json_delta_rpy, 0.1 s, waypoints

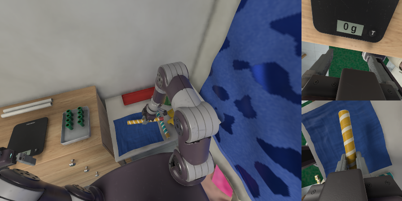R 411 -127 87, 7 36 -93, 98 -22 -1, 25. L 315 478 214, 0 0 -100, 0 -100 0, 94. Base. Head -20 52. Camera 12 -24 828, 58 -21 -79, -34 -94 0

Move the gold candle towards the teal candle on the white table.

{"right": {"position": {"x": -7.7, "y": 41.1, "z": -16.1}, "rotation": {"roll": 0.0, "pitch": -0.1, "yaw": 4.0}, "grip": 0.23}, "left": {"position": {"x": 0.1, "y": 0.1, "z": 0.2}, "rotation": {"roll": 0.0, "pitch": -0.1, "yaw": 0.0}}, "base": {"forward": 0.3, "left": -0.4, "turn_left": 0.0}, "head": {"pan": 0.4, "tilt": 0.0}}
